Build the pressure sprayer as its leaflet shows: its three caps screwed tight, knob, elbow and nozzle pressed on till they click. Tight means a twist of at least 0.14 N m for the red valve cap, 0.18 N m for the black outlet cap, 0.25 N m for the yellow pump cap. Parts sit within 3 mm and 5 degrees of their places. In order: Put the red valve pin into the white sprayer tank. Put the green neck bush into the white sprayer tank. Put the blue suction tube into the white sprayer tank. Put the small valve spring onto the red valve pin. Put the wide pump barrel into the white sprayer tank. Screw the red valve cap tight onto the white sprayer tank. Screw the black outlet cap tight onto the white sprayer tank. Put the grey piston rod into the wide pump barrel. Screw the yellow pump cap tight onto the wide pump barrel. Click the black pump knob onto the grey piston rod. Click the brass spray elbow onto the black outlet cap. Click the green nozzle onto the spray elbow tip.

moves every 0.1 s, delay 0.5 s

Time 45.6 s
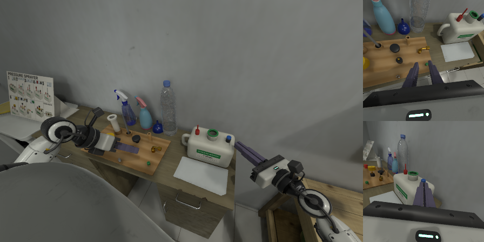C539 R558610345457517589590500543003e596598210 L447619342542581541587476457033e393593253 E536540

L490506500503499502500
L496502500
hold
hold
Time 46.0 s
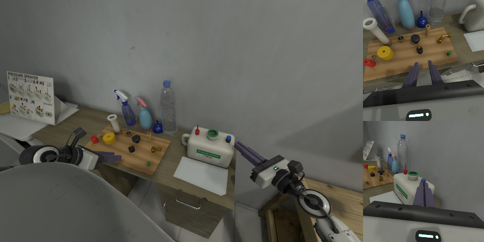C539 R558611345457517589590500543003e596598210 L424632342528577557591497459033e402593229 E536540

hold
hold
hold
L501501500
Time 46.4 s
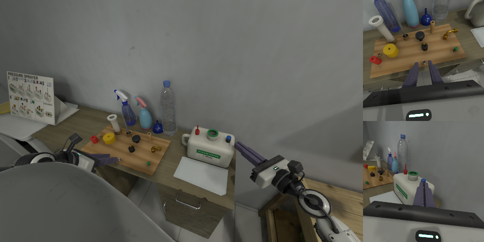C539 R558611345457517589590500543003e596598210 L421633342526576559591500460033e403593227 E536540

hold
L501500500
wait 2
L502506504
L503512508
L504516511
L505517511
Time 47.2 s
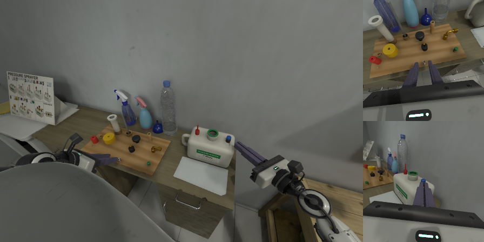C539 R558611345457517589590500543003e596598210 L421633342526576559591500460033e403593227 E536540

L504516511
L504514510
L503510507
L502506504
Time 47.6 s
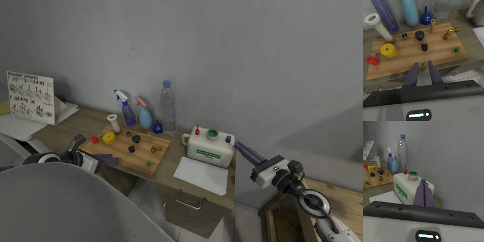C539 R558611345457517589590500543003e596598210 L423638345527576559591500459033e404595230 E536540

L501503502
hold
hold
hold
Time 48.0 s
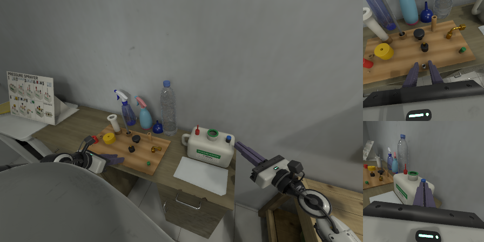C540 R558611345457517589590500543003e596598210 L424644349526576559591500459033e405598234 E536540

hold
L499500499
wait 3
L500500500500499500467
hold
